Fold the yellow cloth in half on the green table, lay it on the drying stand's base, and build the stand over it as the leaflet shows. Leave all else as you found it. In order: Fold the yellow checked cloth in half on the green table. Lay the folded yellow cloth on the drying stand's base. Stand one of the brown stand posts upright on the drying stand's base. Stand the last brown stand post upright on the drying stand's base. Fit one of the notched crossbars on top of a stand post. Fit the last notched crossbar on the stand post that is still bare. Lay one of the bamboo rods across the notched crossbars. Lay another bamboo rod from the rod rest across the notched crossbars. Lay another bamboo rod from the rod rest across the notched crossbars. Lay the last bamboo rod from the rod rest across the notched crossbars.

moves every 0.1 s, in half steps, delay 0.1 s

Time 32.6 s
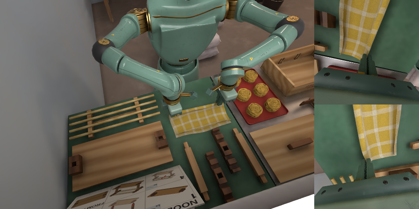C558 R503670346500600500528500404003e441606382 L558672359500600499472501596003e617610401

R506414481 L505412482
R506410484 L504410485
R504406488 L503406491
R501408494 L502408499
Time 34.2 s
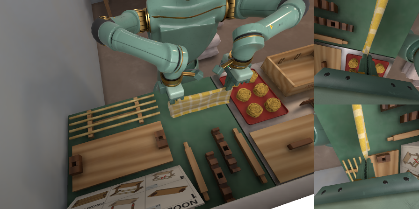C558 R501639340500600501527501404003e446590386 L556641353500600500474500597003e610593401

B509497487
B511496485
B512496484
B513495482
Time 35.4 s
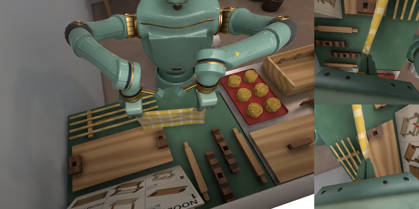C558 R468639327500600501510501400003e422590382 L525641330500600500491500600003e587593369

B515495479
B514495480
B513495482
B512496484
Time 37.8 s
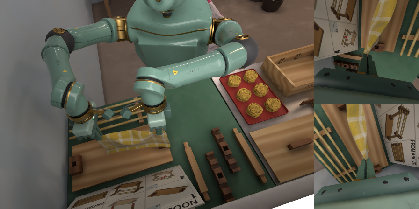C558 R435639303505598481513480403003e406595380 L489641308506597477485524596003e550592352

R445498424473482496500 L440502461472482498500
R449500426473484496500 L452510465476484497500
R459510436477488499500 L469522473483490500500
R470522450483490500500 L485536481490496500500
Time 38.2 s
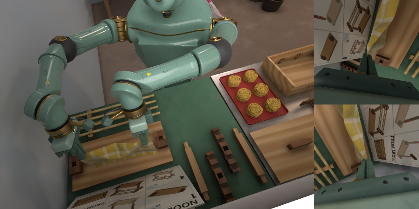C558 R424640287510593464523463410003e406601377 L478643300511592463475539589003e536596354

R489536466 L497546488496498501500
R499548484 L499548496
R500550500 L498544511501500502500
R496546512 L494542526
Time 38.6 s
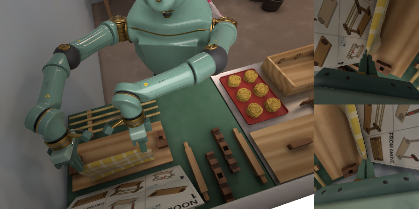C558 R422650283511592462525460412003e406607375 L477654299511592461474540588003e536601352

R494542526500500500500 L489536534503500501500
R489540537503500501500 L490536538
R488538542 L489536541503500501500e498498501
R489538544503500501500 L489536541504500502500e499504498
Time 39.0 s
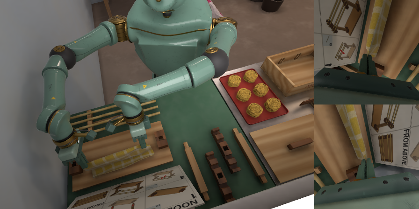C558 R420659289510592462525461412003e397611380 L475662307511592463474539589003e537602352

R489538544506500501500 L488536540506500501500e497508499
R488538542 L490536538
R488538542504500499500 L488536540503500501500
R489536544503498501500 L488534540504500502500
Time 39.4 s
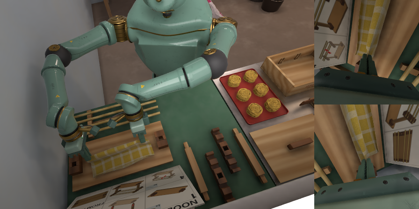C558 R418668299510593465525464410003e389614386 L473670315510593465474536590003e536604352

R490534538504498502500 L490532536
R492530535 L494526531
R494524526 L494520523
R495518521 L495516521
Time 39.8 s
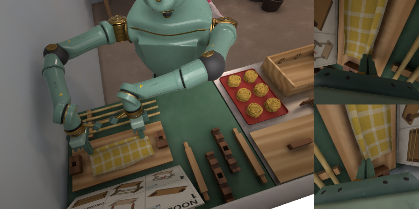C558 R416675306509594467526465410003e384616391 L471676322509594467474535590003e534605352

R499508513 L498510511
R499502506
hold
hold
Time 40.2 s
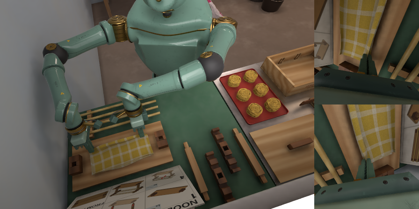C558 R415676307509594467527465410003e383617392 L470678323509594467474535590003e534606352

hold
L501498502
R501498502500500500527 L501496502500500500528
R501496502 L501492502
R500494500 L500492500
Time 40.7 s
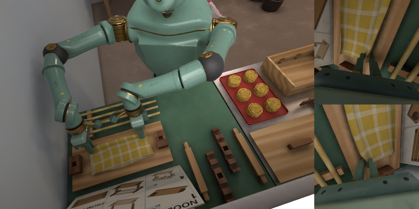C558 R415676307510594467526466410030e383617392 L470677323509594467474534590031e534605352

R500494500
hold
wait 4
L501498502
L499496503
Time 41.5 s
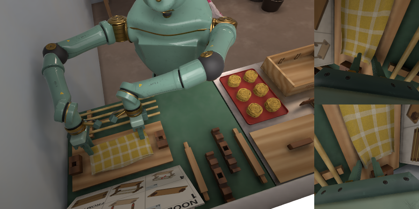C558 R415675307510594467527466410030e384616392 L470677323509594467474534590031e534605352

hold
L501498502
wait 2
R498474508 L498470508
R496450515 L498442518
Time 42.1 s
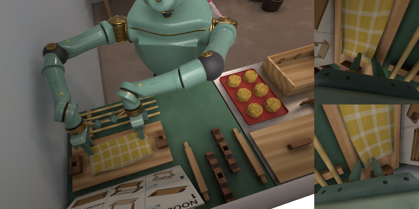C558 R415675307510594467527466410030e383615392 L470676323509594467474534590031e534604352

R496436519 L504434527503500501500
R497444517 L518444529
R497468509 L547464536508500502500
R501488504 L572480545512500504500
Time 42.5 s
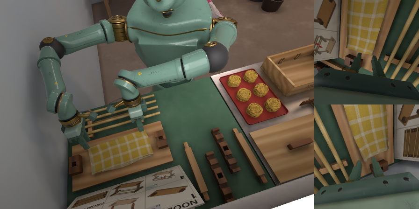C558 R414663311510594467526465410030e382611395 L473663329509594468474533591031e540595353

L588490551514500503500
L592492553516500501500
R498498501 L593494555517500503500
L596494555517500503500
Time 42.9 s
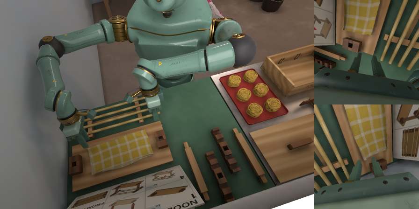C558 R414663311510594467527465410030e382611395 L491661340506597478473523594031e561590352

L596494555517498503500
L595494554516498501500
L595494554516500501500
L596494555517500503500
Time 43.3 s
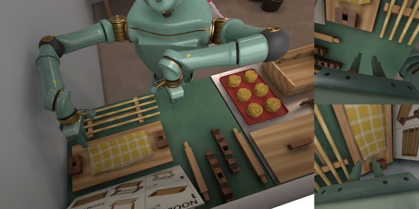C558 R414663311510594467527465410030e382611395 L511659352503599489472512595031e583589355

L596494555517500503500
L588496551516500501500
L554498533
L519500514
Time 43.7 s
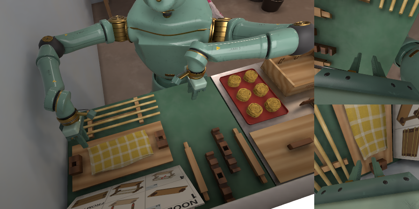C558 R414663311510594467527465410030e382611395 L530658363499600499472501596031e602592363

L502500503
L501500502502500499500
B500501501
B498508506
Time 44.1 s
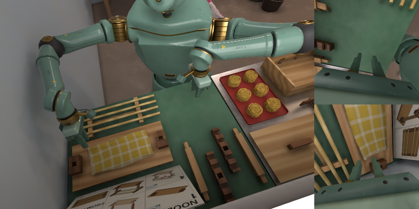C558 R414663311510594467527465410030e382611395 L531658364500600500472500596031e602592363

B494520514
B490533524
B487542531
B486546533
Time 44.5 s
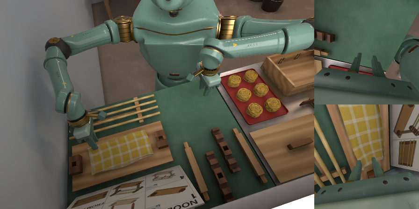C558 R433663307512594467531465412030e400611389 L547658366500600500467500594031e622592371

L501498502 B487544531
B489537526
B493525519
B497512509
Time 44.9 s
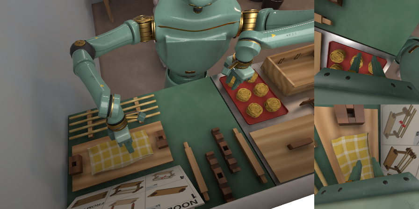C558 R466662304514594469539466415030e423611383 L574658373500600500459500591031e646592383

hold
hold
R501498502
hold
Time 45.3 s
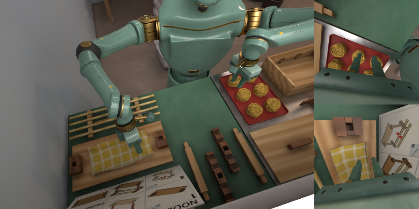C558 R468663304514594469540466415030e424611383 L576658373500600500458500591031e647592383

hold
hold
R536498500499514491500
R574498498499528484505
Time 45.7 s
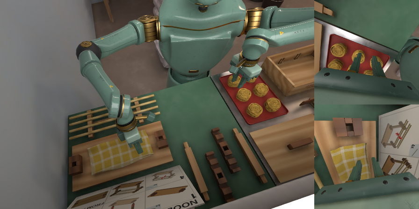C558 R469663304515594468538465414030e425611382 L576658373500600500458500591031e647592383

R587500496499532481500
R584500496500532478500
R585498497500532478500
R585500497500532478500
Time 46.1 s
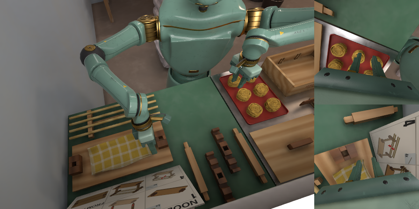C558 R488663303520591464511462408035e431613376 L576658373500600500458500591031e647592383

R585500497498532480500
R584498496498532480504
R584498496498534480500
R583498497500534478500
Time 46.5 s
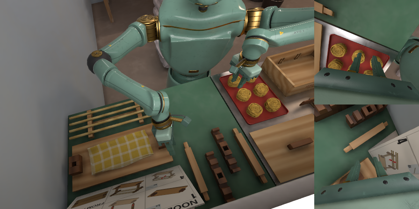C558 R506663302524588459483462409039e439615370 L576658373500600500458500591031e647592383

R583498497500532478500
R584498496498532480500
R584500496499532481500
R584498496498532480505
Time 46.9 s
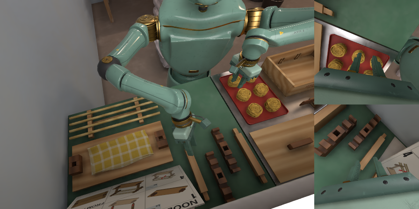C558 R524663301526584453456467417039e451617364 L576658373500600500458500591031e647592383

R583498497498532480500
R581498498500532478500e567502481
R583498497500534478500e571504483
R583498497498534480500
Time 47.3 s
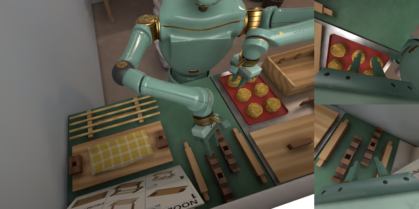C558 R542663300526580446432476430044e465619360 L576658373500600500458500591031e647592383

R581500498499532481500
R581498498499532481504
R581498498498532480500
R583500497498532480500e588504505
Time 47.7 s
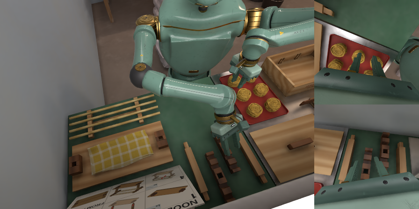C558 R560663299523577440415487450048e483621359 L576658373500600500458500591031e647592383

R581500498498534480500e593496511
R575498497499532481500e590494518
R546498500499518488500e557496512
hold
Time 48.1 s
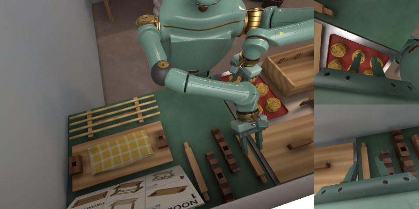C558 R577664298519574435404500471048e500621362 L576658373500600500458500591031e647592383

hold
R499498498
hold
hold
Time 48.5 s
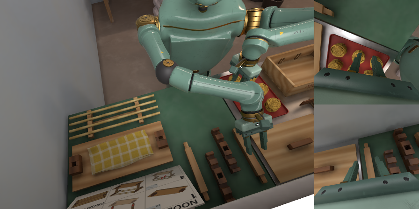C558 R577663298520573435404500471048e501621362 L576658373500600500458500591031e647592383

R497526495
R497554488500502500500
R499560491
R499548498
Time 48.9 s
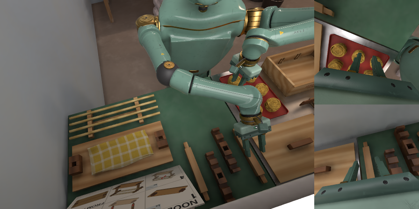C558 R577671296519573435404500472048e502626362 L576658373500600500458500591031e647592383

R499544503e501518502
R499540503e504510502
R501524502e504504502
hold
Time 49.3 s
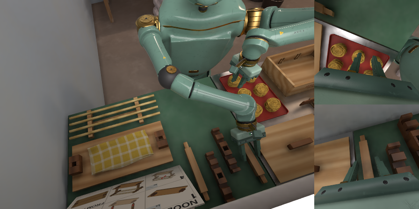C558 R577681296519573435404500472048e502629363 L576658373500600500458500591031e647592383

hold
R498498501500500500460
R500498500500500500460
R501498502500500500460
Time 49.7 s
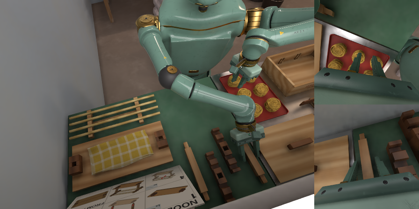C558 R577681296519573435404500472025e502629363 L576658373500600500458500591031e647592383

R499498503500500500475
hold
hold
R500498500
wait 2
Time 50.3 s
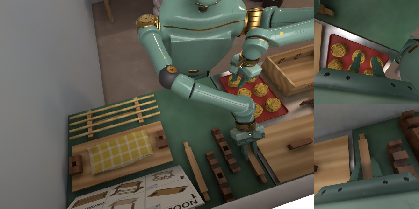C558 R577681296519573435404500472025e502629363 L576658373500600500458500591031e647592383

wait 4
R501498502
hold
hold
hold
R498452501
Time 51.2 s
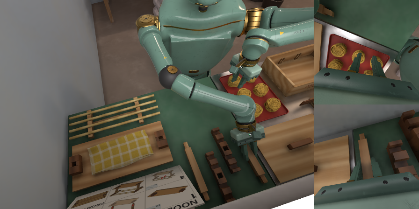C558 R577681296519573435404500472025e503629363 L576658373500600500458500591031e647592383

R492410503501498502500
R474402508505494507500
R450422512506490513500
R424444516510486518500
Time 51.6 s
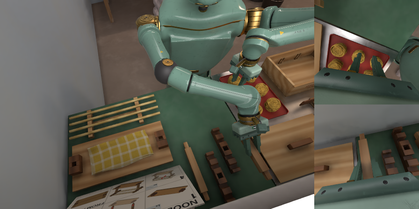C558 R572663298518576437405496468025e496617361 L576658373500600500458500591031e647592383

R404460520513482523500
R393466520515480526500
R390468520516478528500
R387470519518478529500
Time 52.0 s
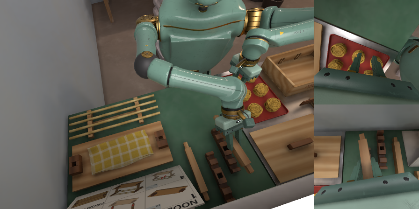C558 R550655302513584447413484454025e478607361 L576658373500600500458500591031e647592383

R386472518518478529500
R388474517518478529500
R386474515516478530500
R385474513515478529500
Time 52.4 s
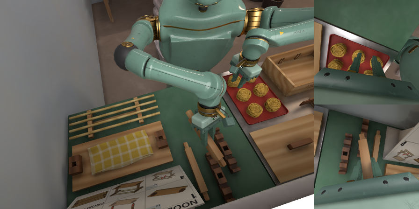C558 R526649305502591458427473437025e464598365 L576658373500600500458500591031e647592383

R387476512516480528500
R388478509518480529500
R388480507516478530500
R387482502516478530500
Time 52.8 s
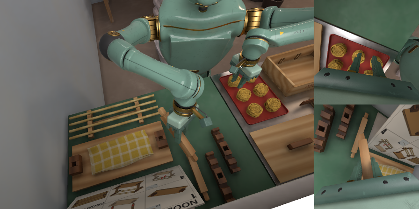C558 R502645306489594468444467423025e454592371 L576658373500600500458500591031e647592383

R386484500518478529500
R388486499518478529500
R387486498516478530500
R388488497516478530500
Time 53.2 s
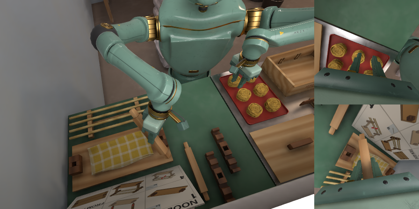C558 R478642306474594476465468412025e448588375 L576658373500600500458500591031e647592383

R389488494515478529500
R389490491515480529500
R392494487515480529500e485508503
R392496484516478530500e484516499
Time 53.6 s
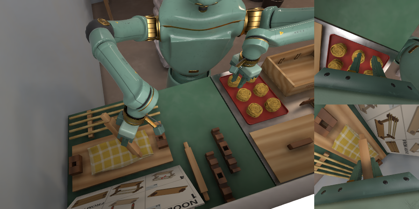C558 R455641303459589481486473405025e445587377 L576658373500600500458500591031e647592383

R392498484516478530500e481520501
R393498481516478530500e483524497
R392500480516478530500e483526497
R393502479515478529500e487524495
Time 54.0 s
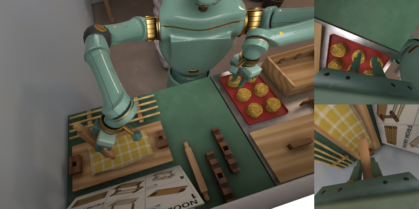C558 R432641299444581483507484402025e441592377 L576658373500600500458500591031e647592383

R396504476515476529500e488524496
R396506472516476530500
R403506475514480527500
R438502484508486519500
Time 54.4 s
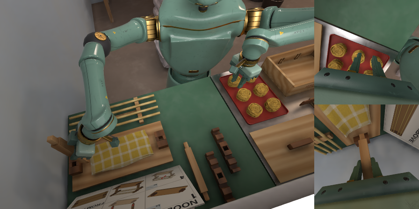C558 R411642293432571481525498403025e440598375 L576658373500600500458500591031e647592383

hold
hold
hold
R484502501
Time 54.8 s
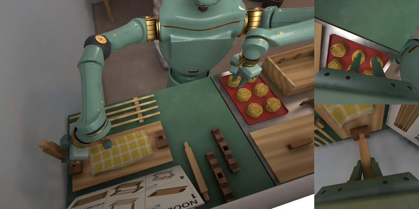C558 R408642292430568480528500404025e439599375 L576658373500600500458500591031e647592383

R471502503
R466502504
R471504503
R482512502
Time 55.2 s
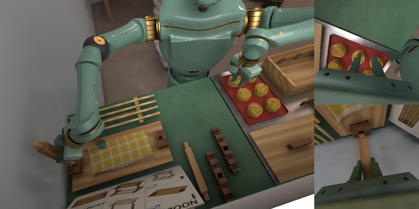C558 R401644293430568480528500404025e437600375 L576658373500600500458500591031e647592383

R494520502
R500526500
R503526501
R501528502
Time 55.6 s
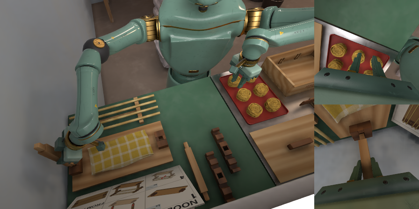C558 R401649292430568480528500404025e436603375 L576658373500600500458500591031e647592383

R498530501
R501524502
R501518502
hold
